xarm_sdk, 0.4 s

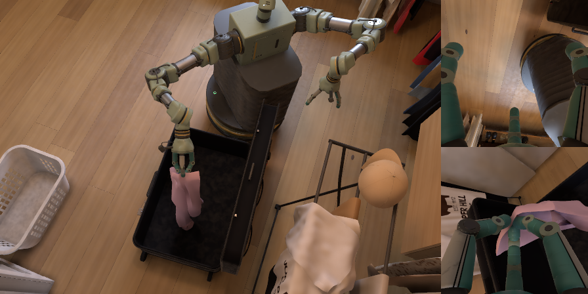R 558 -626 817, 72 -31 -62, -56 25 -79, 1, tips 0 -14 144, 5 2 145, -5 2 144. L 448 120 765, 0 0 -100, 0 -100 0, 142, tips 0 82 147, 71 -41 147, -71 -41 147. Camera 1052 -716 2157, -37 19 -91, 41 91 2
right.set_servo_cartesian([557.5, -626.5, 817.1, -128.0, 0.4, -113.5])
right.set_gripper_position(4)
right.move_thumb(0.0, -13.9, 144.4)
right.move_index(5.5, 2.3, 144.5)
right.move_middle(-4.7, 1.9, 143.8)
left.set_servo_cartesian([447.5, 120.1, 765.3, -179.9, 0.1, 0.2])
left.set_gripper_position(850)
left.move_thumb(0.0, 82.0, 146.6)
left.move_index(71.1, -41.0, 146.5)
left.move_middle(-71.1, -41.0, 146.5)

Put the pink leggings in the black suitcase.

right.set_servo_cartesian([552.8, -622.4, 791.5, -129.9, 0.1, -113.2])
right.set_gripper_position(36)
right.move_thumb(0.0, 0.1, 136.6)
right.move_index(-14.3, -7.9, 129.6)
right.move_middle(14.0, -7.9, 129.8)
left.set_servo_cartesian([447.6, 120.1, 765.0, -179.9, 0.1, 0.1])
